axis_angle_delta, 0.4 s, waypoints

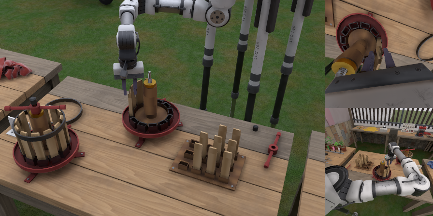R 732 28 196, 1 0 -100, 86 -51 1, 28. Base. Camera 1329 1016 1016, -48 -62 -62, -79 61 -1

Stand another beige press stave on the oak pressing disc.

position: 0.5 5.4 3.4; rotation: 0.00 0.00 -1.00 17.5
base: 0.0 0.0 0.0
